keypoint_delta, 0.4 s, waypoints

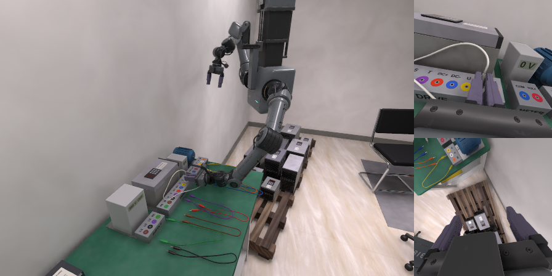R 41 334 1510, -17 98 -8, -74 -7 67, 94. L -131 745 998, -90 21 37, 38 1 92, 10. Base. Camera 817, -1 45 90, 100 2 0

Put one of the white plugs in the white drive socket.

R501500500 L502516501498506490506506509 B500500500
